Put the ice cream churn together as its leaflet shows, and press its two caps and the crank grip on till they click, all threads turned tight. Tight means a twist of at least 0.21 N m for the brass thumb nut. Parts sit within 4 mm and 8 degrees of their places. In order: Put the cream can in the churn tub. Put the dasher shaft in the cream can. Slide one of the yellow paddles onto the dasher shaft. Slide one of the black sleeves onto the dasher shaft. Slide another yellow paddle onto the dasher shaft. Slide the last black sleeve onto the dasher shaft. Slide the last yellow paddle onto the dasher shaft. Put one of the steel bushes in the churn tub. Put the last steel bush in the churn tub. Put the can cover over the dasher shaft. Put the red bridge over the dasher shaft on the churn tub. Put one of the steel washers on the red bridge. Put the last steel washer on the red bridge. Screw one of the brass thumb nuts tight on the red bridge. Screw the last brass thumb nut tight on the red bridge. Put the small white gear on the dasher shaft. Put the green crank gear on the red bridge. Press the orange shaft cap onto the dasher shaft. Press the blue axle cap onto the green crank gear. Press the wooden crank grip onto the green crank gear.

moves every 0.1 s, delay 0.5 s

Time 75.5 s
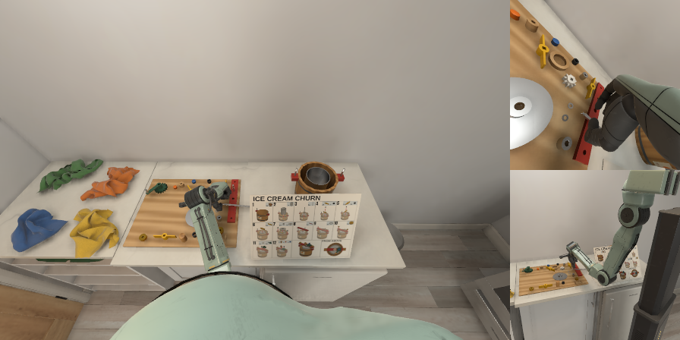C549 R462698374524597500509498600013t522534630i523580633m508552589r487549579e484661267 E475549

Rt497495499
hold
Rt499503501i500498501
R500500500500500499500t500507501i500494501
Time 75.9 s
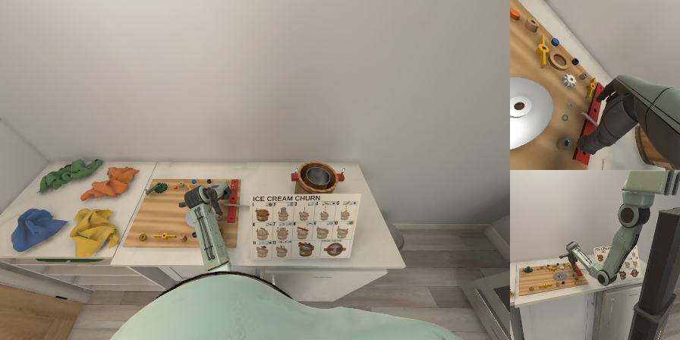C549 R462698374524597500509498600076t522492649i519622649m508552589r487549580e484661267 E475549

Rt500510501i500491501
R500500500500500498500t500510500i500491500
R500500500499500498500t500510500i500491500
R499501501499500497500t500510500i500491500
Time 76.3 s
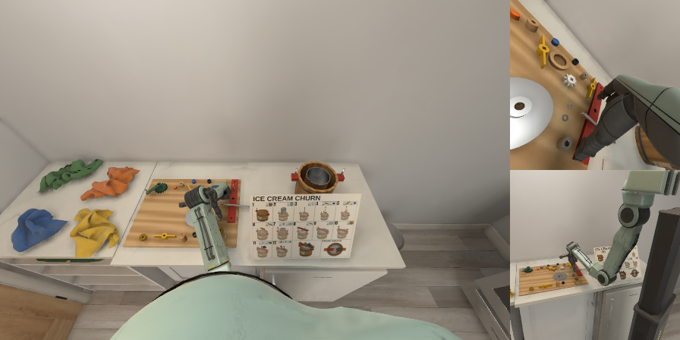C549 R462698374524597500509498600081t519488648i520622649m508552589r487549580e484661267 E475549

R499501501500500496500t500510500i500490500
R499501501500499496500t500511500i500490500
R499500501499499496500t500511500i500490500
R499500501499499495500t500510500i500489500
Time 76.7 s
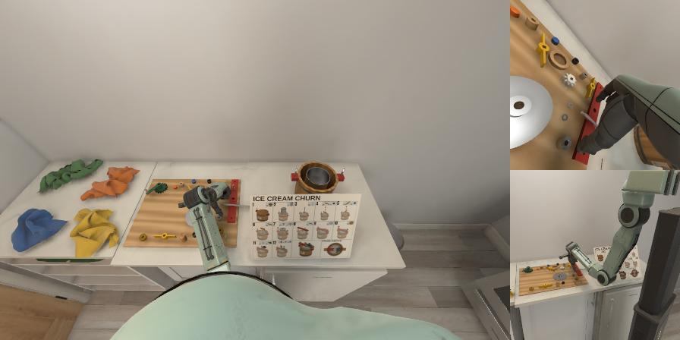C549 R463698374526596499509499600061t520501649i520610650m508552589r487549580e483661268 E475549

R498501501500499495500t500510500i500489500
R498502501500499494500t500509500i500489500
R499501501499499494500t500509500
R499501500499499494500t500510500i500494500
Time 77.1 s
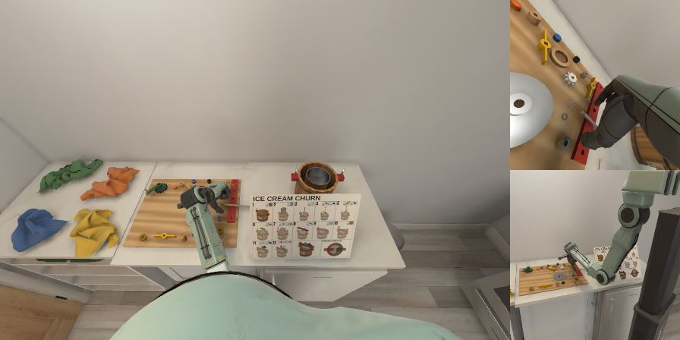C549 R462698375532595499508499600041t520515649i520597650m508552590r487549580e482661269 E475549

R498501501500499494500t500500499i500496499
R498502501500499493500t500503499i501491499m500500498r500500498
R499501501499499493500t500502500i500498500m499500500r500499500
R499501501499499493500m500500501
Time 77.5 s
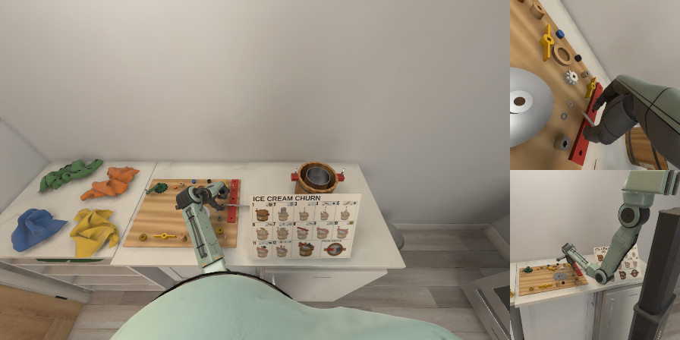C549 R462698375540591498506499600023t519526649i520584650m508552589r487549580e480660270 E475549

R498501501500499494500t500499500i500501500r500500501
R498502501500499494500t500501500i500501500
R499501501499499494500
R499502501499499494500t500502500
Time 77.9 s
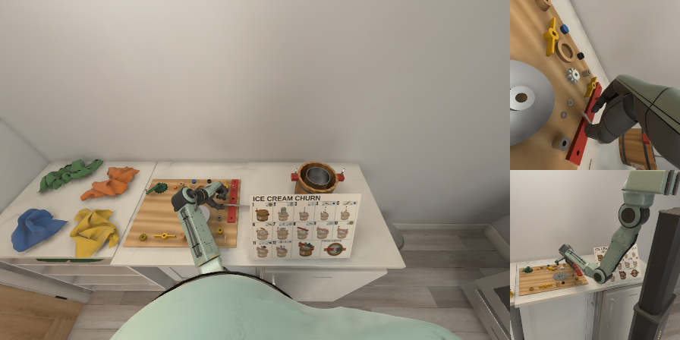C549 R462699375550587498505499600014t520531648i521576650m508552588r487549579e478659272 E475549

R499502501500499494500
R499501501500499495500
R499500501500499496500
R499501500500499496500
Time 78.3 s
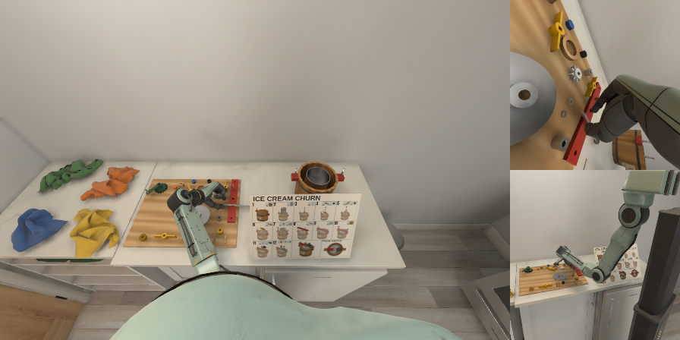C549 R462699376558582498503500600014t520532648i521578650m508552590r487548580e476658273 E475549

R499501500500500496500
R499501501499500497500
R500501501500499498500
R500501500500499498500
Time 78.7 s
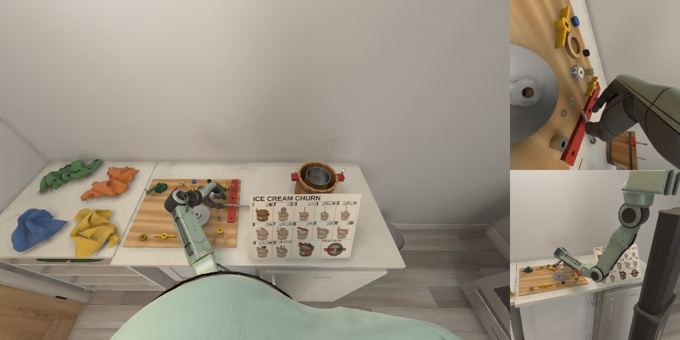C549 R462699376564577499502500600013t520533648i521579650m508552590r487548580e474658274 E475549

hold
hold
hold
hold
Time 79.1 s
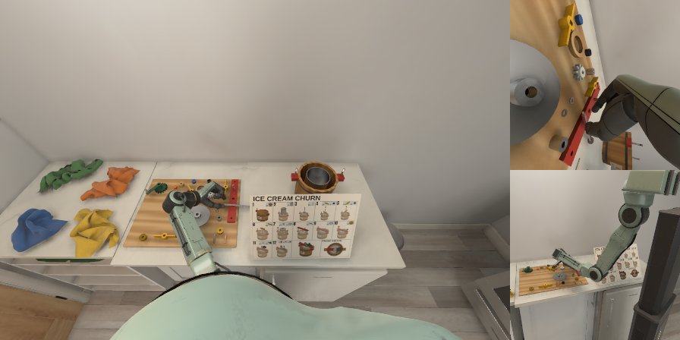C549 R461700377568574499501500600013t520533648i521579650m508552590r487548580e473657275 E475549

R504506499502498500500
R508513499504496500500
R508515499504497500500
R506512499
R503508500501499500500
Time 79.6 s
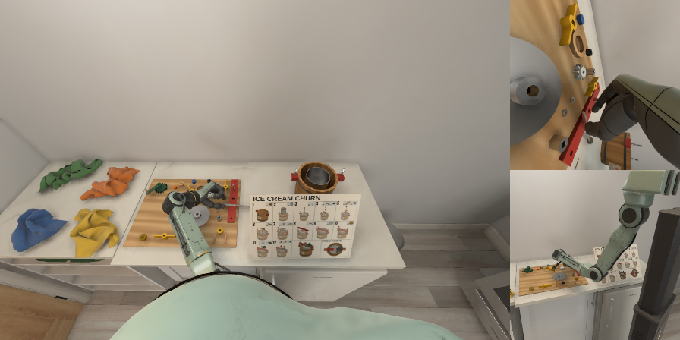C549 R461700377568573500501500600013t520533648i521579650m508552590r487548580e473657275 E475549

hold
hold
hold
Rt500501500i500499500
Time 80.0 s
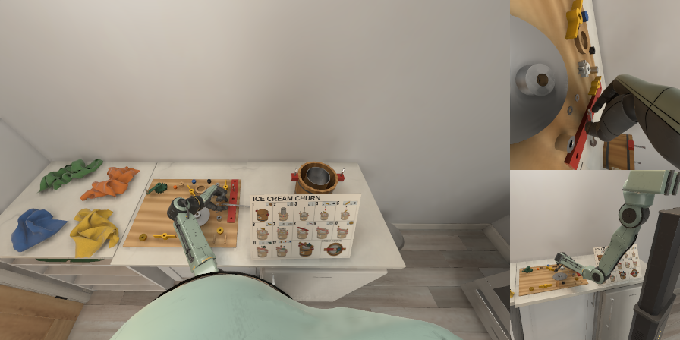C549 R464705377568573505497496600013t520533648i521579650m508552590r487548580e476659271 E475549

Rt500504500i501495500
hold
Rt499504500i500495500
Rt500503500i500495500
Rt500503500i500495500
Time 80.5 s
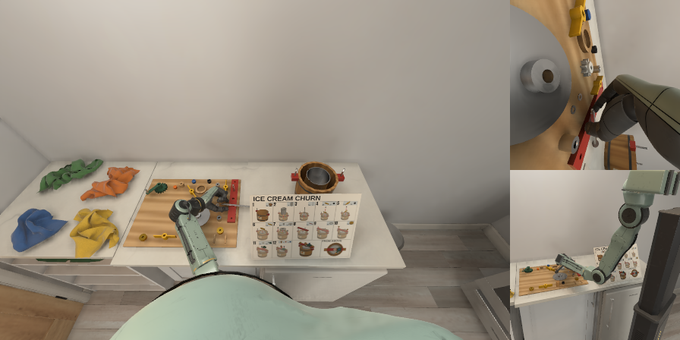C549 R465706377568573506496495600013t520533648i521579650m508552590r487548580e476659271 E475549

Rt500504500i501495500
Rt500504500i501495500
Rt500504500i501495500
Rt500504500i501495500
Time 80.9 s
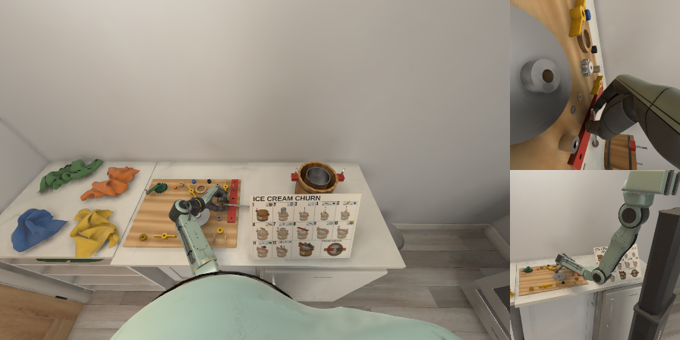C549 R465706377568573506496495600006t519538648i521573650m508552590r487548580e476659270 E475549

Rt500505499i500495498m500500499r500500499
R500501500t501511496i501489495m500500496r500500496
Rt502516494i503484493
Ri503485494m500500496r500500496
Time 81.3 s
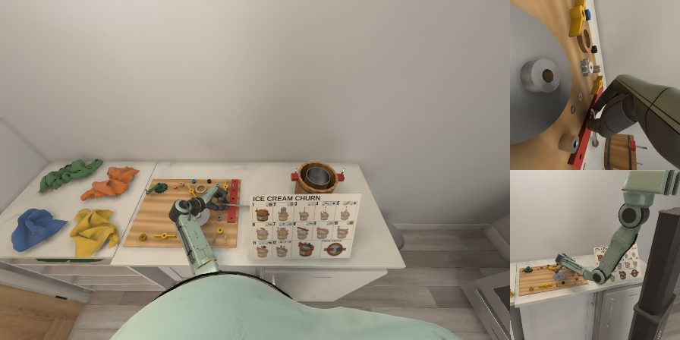C549 R464706377568573506496495600000t520542649i522567651m508552590r487548580e476659270 E475549

R500498500500500501500t502515495i503484494m500500496r500500497
R500491500500500507500m500500496r500500497
R501483501500500513500m500500496r500501497
R504477502500500516500
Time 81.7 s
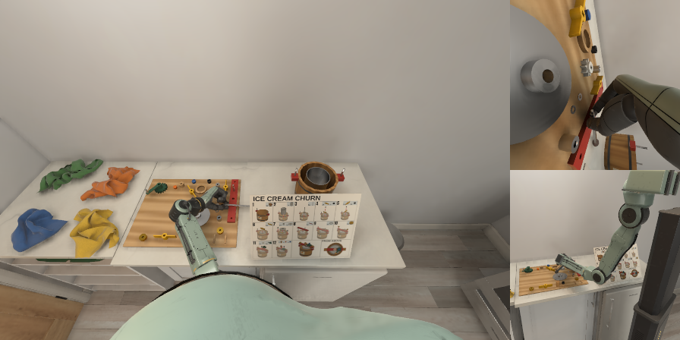C549 R464706377568573506496495600000t519543648i522565650m508552587r487549577e476659271 E475549

R506474502501500517500m500500496r500501497
R507474502501500518500
R509476502500500518500t503515495m500501497r500501497
R511477502500500517500
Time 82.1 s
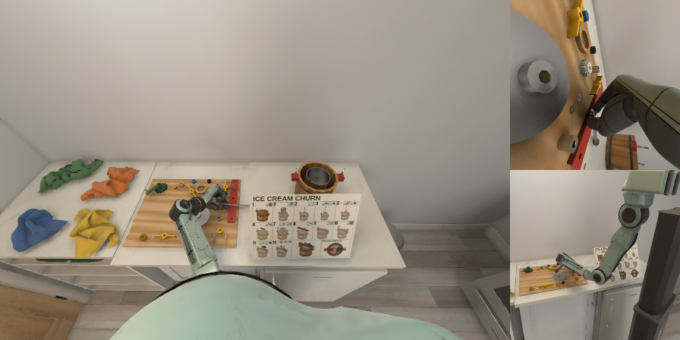C549 R464704376563578506497495600000t519544648i523565650m508552582r487549573e479660269 E475549

R512478501500500517500
R514479502500500518500m500501499r500501499
R515480502500500518500
R516481502500501515500
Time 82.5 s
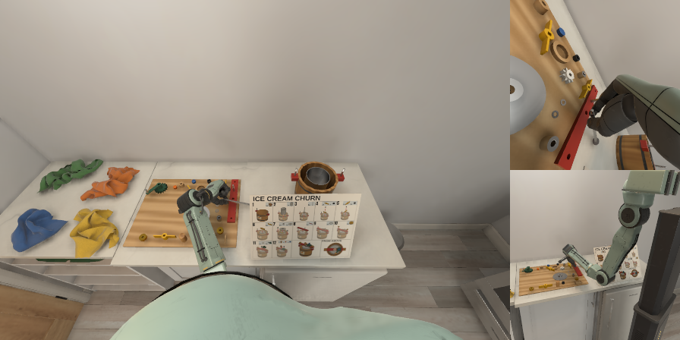C549 R466694378540591507498493600000t519544648i523565650m508553578r486550570e484661267 E475549

R517482502500501511500
R518484502500500506500
R519485502
R520488502
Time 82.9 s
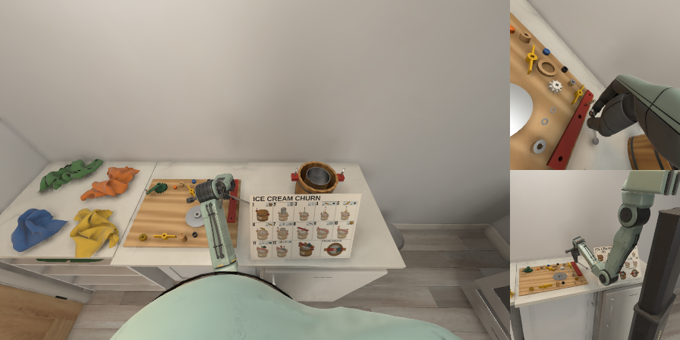C549 R470685378514599507499493600000t519544648i523565650m508554576r486551568e489662267 E475549

R520489502
R522492502
R522494503
R519496502
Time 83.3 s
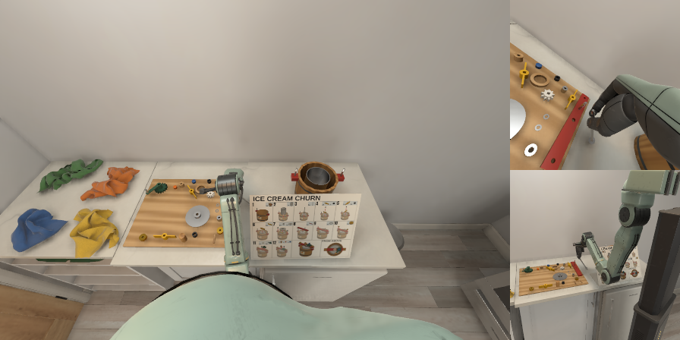C549 R477677379500600507501493600000t519544648i523565650m508554576r486552567e492661269 E475549

R515498501
R509499500t504515495
hold
R500500500
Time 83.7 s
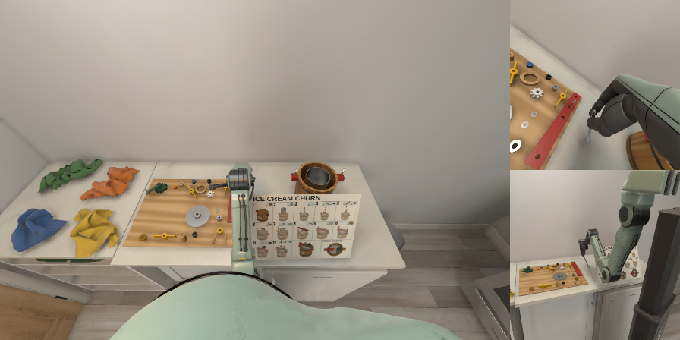C549 R487673380500600507501493600000t519544648i523565650m508554576r486552567e495661271 E475549

hold
hold
hold
R504489501500501503500
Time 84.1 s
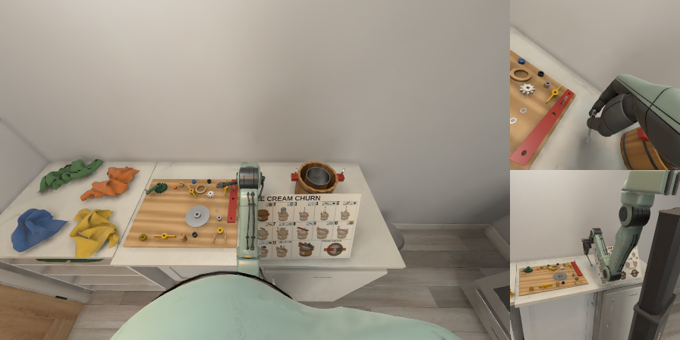C549 R492672380500600507501493600000t520544648i523565650m508554576r486552567e496661272 E475549

R509477502499501507500
R513470503499501509500
R514467504499502510500
R514466504499502511500
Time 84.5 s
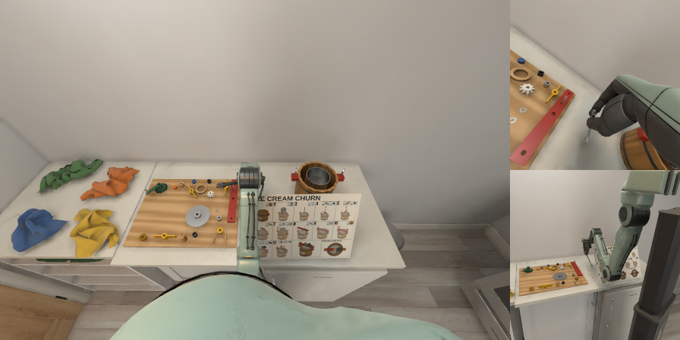C549 R492672380500600507501493600000t520544648i523565650m508554576r486552567e496661272 E475549

R514466504500502511500
R515466504500502510500
R516466504499501509500
R518465506499501508500
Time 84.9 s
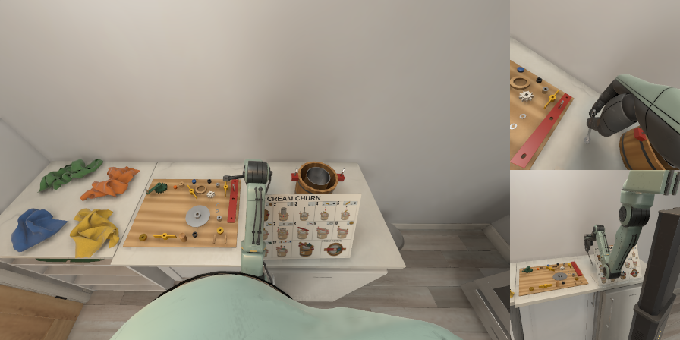C549 R496662381490599507503494600000t520544648i523565650m508554576r486552567e500658279 E475549

R520464507500501507500
R522463507500500506500
R523463507500500505500
R525463508500500503500
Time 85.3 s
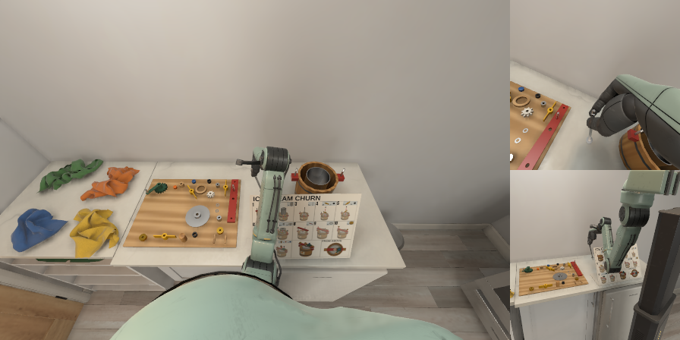C549 R501647383474596507507495600000t520544648i523565650m508554576r486552567e507653289 E475549

R528465508500500503500
R532470508501500503500
R537477508501500502500
R541484508500500501500
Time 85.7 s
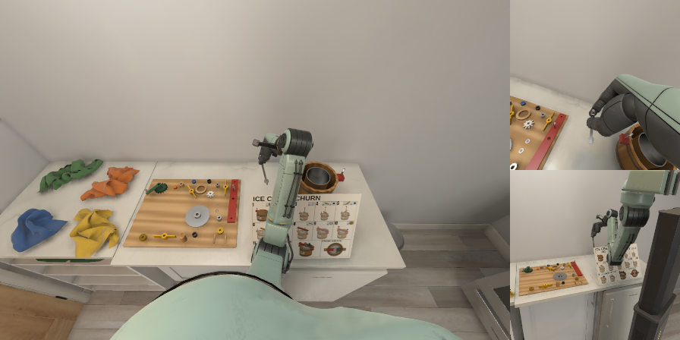C549 R510631386465593507508496600000t520544648i523565650m508554576r486552567e516644300 E475549

R543491508500500501500
R544496507
R544499506
R544500506
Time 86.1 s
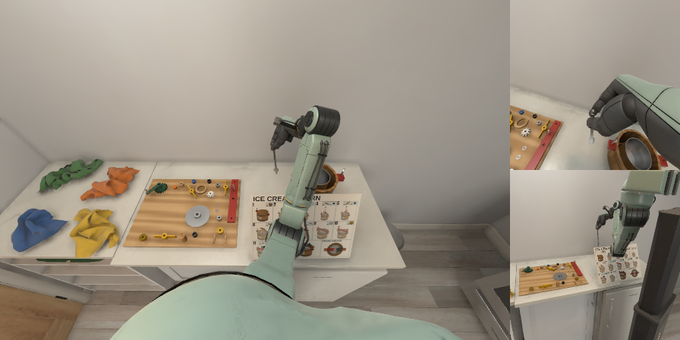C549 R523617390460592507508496600000t520544648i523565650m508554576r486552567e527634307 E475549

R544499507t505516495
R545499507
R544500506
R541503506
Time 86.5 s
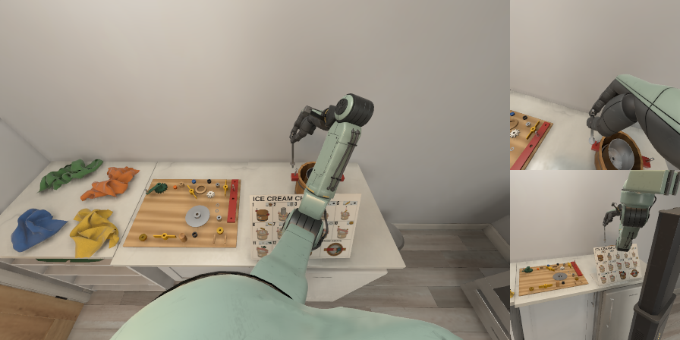C549 R542614393459591507508496600000t520544648i523565650m508554576r486552567e538627309 E475549

R538507506
R528515504
R515522502
R506527501
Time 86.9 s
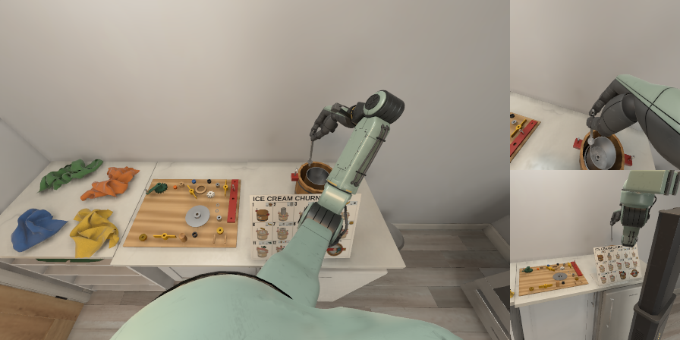C549 R562614396459591507508496600000t521544648i523565650m508554576r486552567e548618309 E475549

R501527500
R499524500
R500517500
R500509500
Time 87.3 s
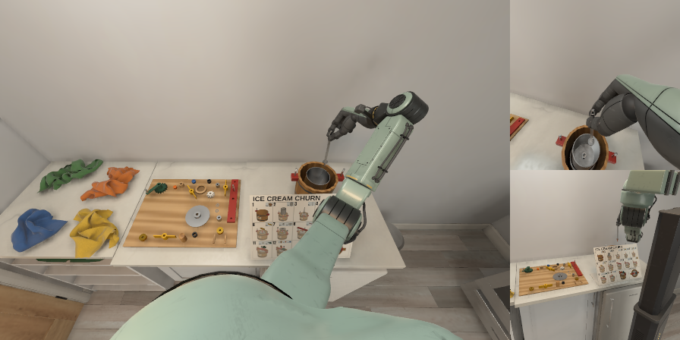C549 R576619399459591507508496600000t521544648i523565650m508554576r486552567e553614308 E475549

hold
hold
hold
hold
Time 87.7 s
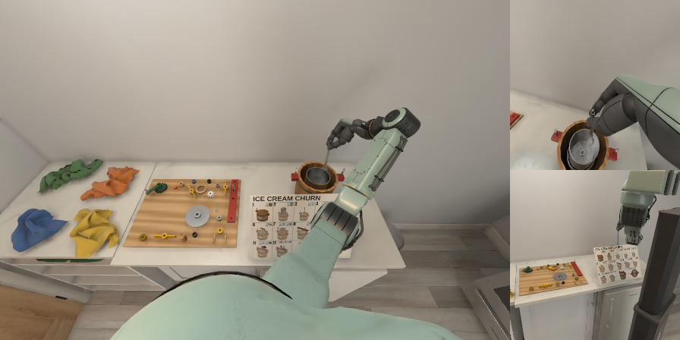C549 R577630399459591507508496600000t521544648i523565650m508554576r486552567e552619306 E475549

R501510500500500504500
R502521500501500509500
R503527499501500511500
R503528500501500510500
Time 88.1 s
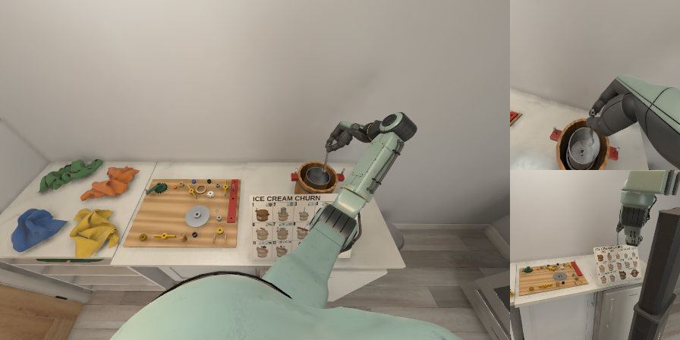C549 R577632399459591507508496600000t521544648i523565650m508554576r486552567e551619305 E475549

R502528500501500507500
R501527499501501505500
R500526499
R500526499
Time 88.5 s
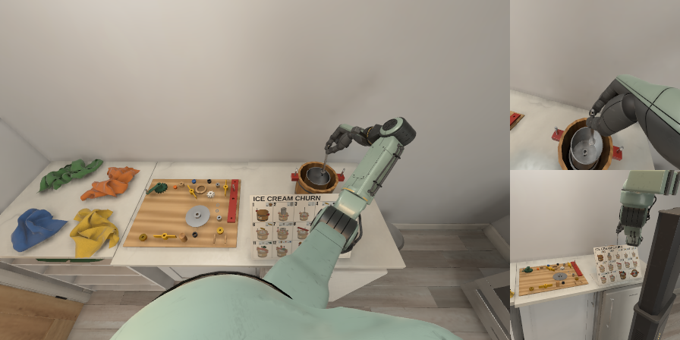C549 R577637399452587508509496600000t521544648i523565650m508554576r486552567e553620304 E475549

R500521500
R500516500
R500508500
hold
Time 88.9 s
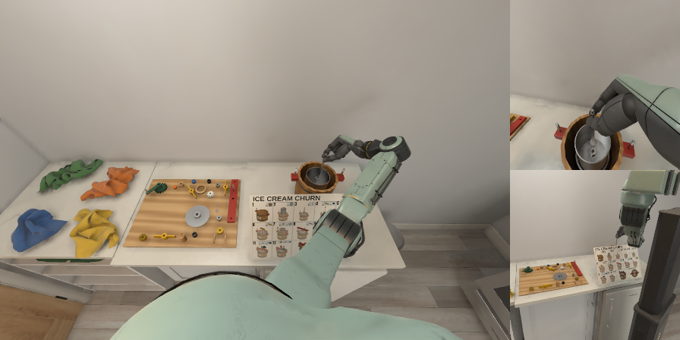C549 R578649399443581509509496599000t521544648i523565650m508554576r486552567e553621302 E475549

hold
hold
R500500500t503515495
hold
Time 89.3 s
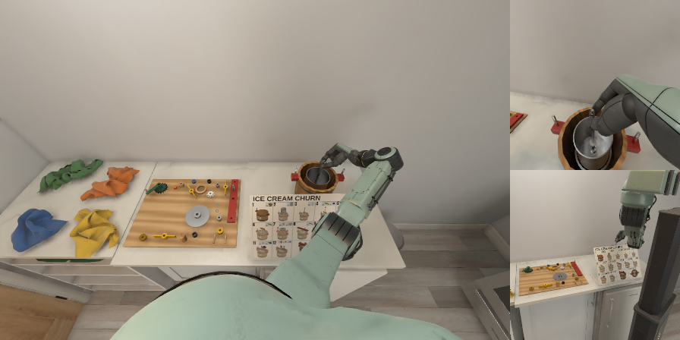C549 R578658399443581509509496599000t521544648i523565650m508554576r486552567e553622301 E475549

hold
hold
R500503499
R501506499
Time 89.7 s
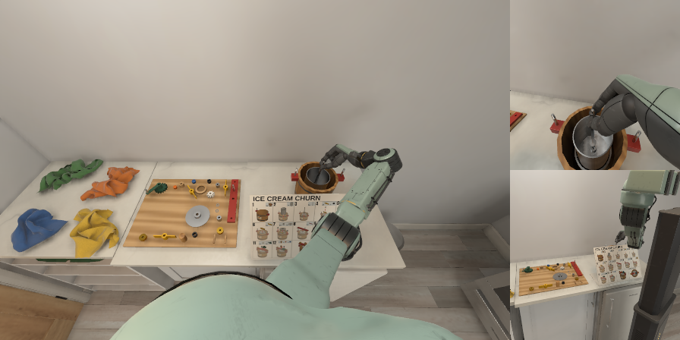C549 R578658399443582509510496599000t521544648i523565650m508554576r486552567e553623301 E475549

R502507499
R502507500
R501507500
R500506499
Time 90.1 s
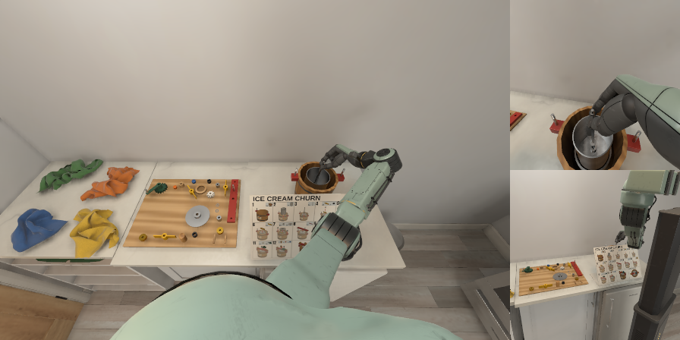C549 R578659399443582509509496599000t521544648i523565650m508554576r486552567e553623301 E475549

R500505499
R500505500
R500503500
hold
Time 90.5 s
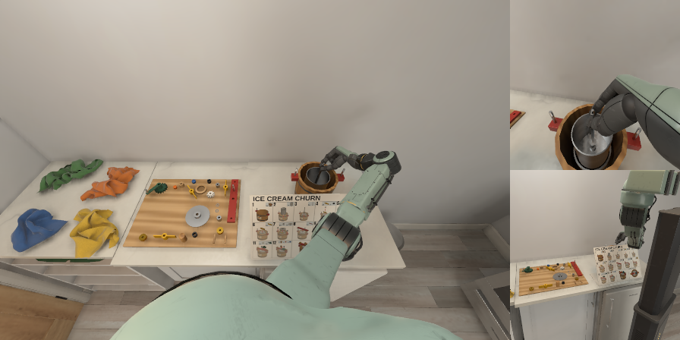C549 R578662399443582509509496599000t521544648i523565650m508554576r486552567e553622301 E475549

hold
R499503500
R499507500
R500508500
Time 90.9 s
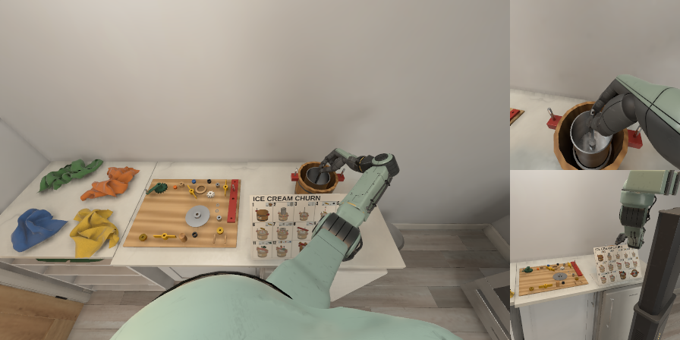C549 R579664399443582509510496599000t521544648i523565650m508554576r486552567e553622301 E475549

R500506500
R500503499
hold
hold
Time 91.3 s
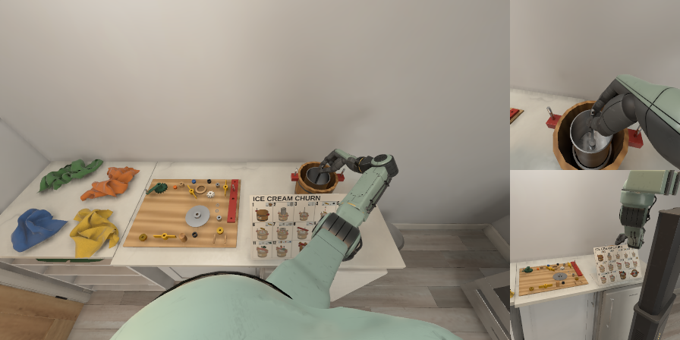C549 R578666399443582509509496599000t521544648i523565650m508554576r486552567e553622301 E475549

hold
hold
hold
Rt502508498i501492498
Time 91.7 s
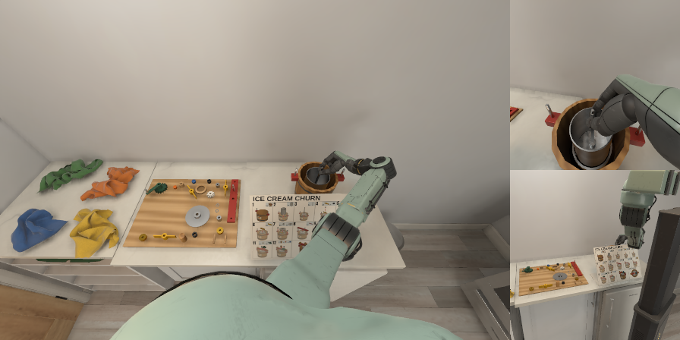C549 R578668399443582509509496599000t521544648i523565650m508554576r486552567e553623301 E475549

R500499500t499500500i500499500
Rt500499500i500500499
R500498500i500501500
R499488500t501500500i500501500
R497476500500499500500t501499500i500501500
R489471498500499499500t500495499i499505499m500500501r500500501
R481470496500499498500t499491500i498510500m500499506r500498505
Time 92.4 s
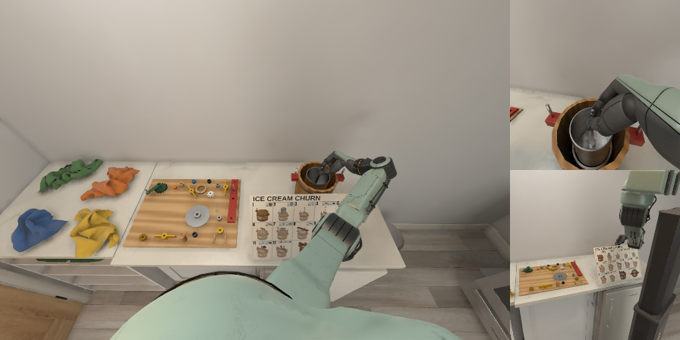C549 R578668399443582509510496599000t520542649i523566651m508554576r486552567e553622301 E475549

R474476495499499498500t499489500i498512500m500498508r500497508
R464488493499499497500t499489500i498512500m500499504r500497508
R455500491499499497500t500492500i499509500m500498505r500499506
R449507491499498496500t500496500i499505500m500499505r500500504
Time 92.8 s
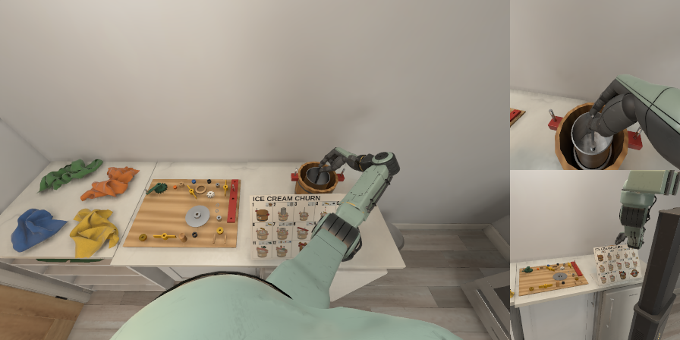C549 R577659399444582509509496600002t521540648i523569650m508554576r486552568e551624301 E475549

R447510490499498496500t500499500m500499504
R446511489499498496500m500500503
R446511489499498496500m500501502
R446511490499498495500
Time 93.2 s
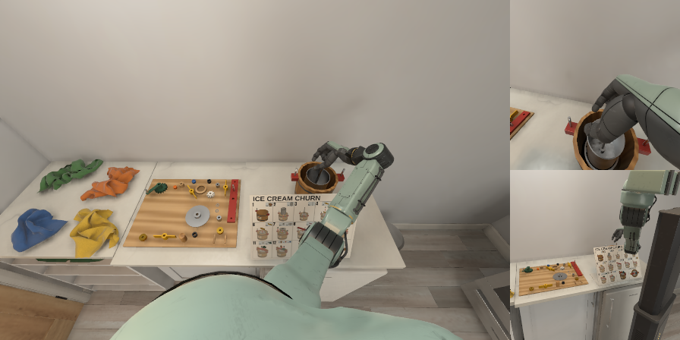C549 R562653395448585508508496600021t519527648i520584650m508552584r487548577e542635297 E475549

R447511490499498495500
R447510489499498496500
R447510489499498496500
R447511488499498495500
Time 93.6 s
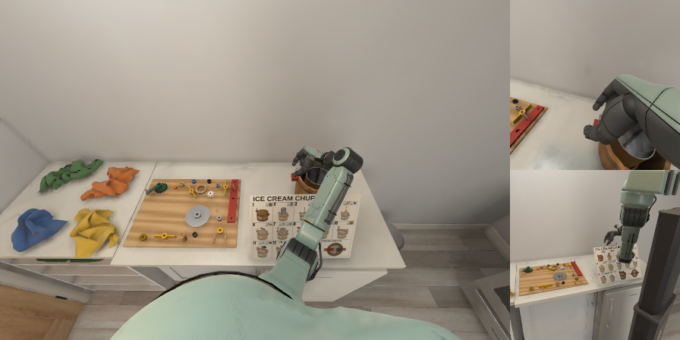C549 R539658391454589506506496600023t520526648i520586650m508551589r487548579e527647291 E475549

R447511487500499495500
R447511485500499496500
R448510484499498496500
R448510484499498495500
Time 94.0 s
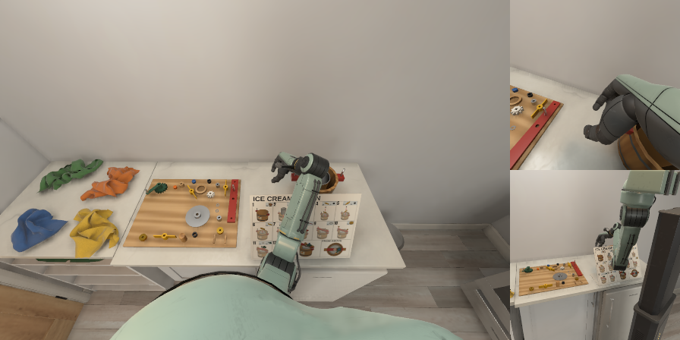C549 R516663386462592504503497600024t520526648i520586650m508552589r487548579e513654284 E475549

R449510483500498495500
R449511481500498496500
R449511480499499496500
R450510479499499496500
